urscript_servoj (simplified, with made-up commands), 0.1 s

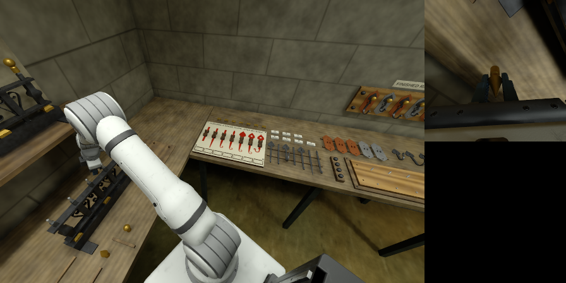R joints -6 49 86 25 30 85, 735 114 100, 27 24 -93, -95 18 -23, 22. Torso joints 539. Base. Camera -21 89 774, 48 -53 -70, -74 -67 0
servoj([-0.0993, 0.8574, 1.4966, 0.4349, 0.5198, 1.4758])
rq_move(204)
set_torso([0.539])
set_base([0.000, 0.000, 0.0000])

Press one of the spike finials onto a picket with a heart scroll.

servoj([-0.0882, 0.7927, 1.5240, 0.3699, 0.5641, 1.2270])
rq_move(255)
